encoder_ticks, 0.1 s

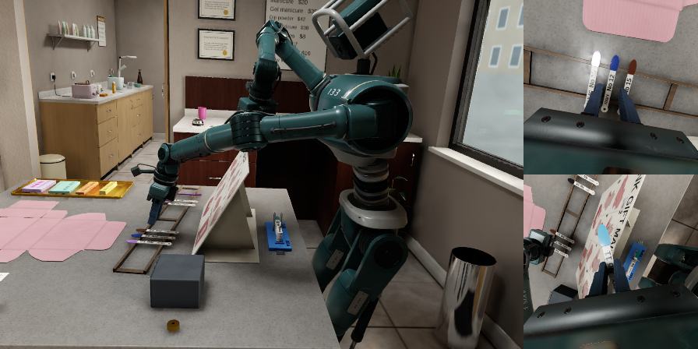R joints 132 6 -110 110 -62 80 -34, 346 -14 322, 16 -23 -96, -82 -57 0, 12. L joints 83 6 -112 51 -92 57 -136, 627 54 76, 27 -3 -96, -10 -100 0, 28. Torso joints 450. Base. Camera 375 1177 547, -6 -96 -28, -100 4 5
3554,2121,796,3298,1344,2955,1657,12,2998,2114,776,2625,1001,2694,503,28,450,0,0,2048

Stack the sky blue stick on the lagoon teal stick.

3567,2077,793,3385,1379,2895,1856,0,2997,2115,776,2626,1000,2691,502,28,451,0,0,2048
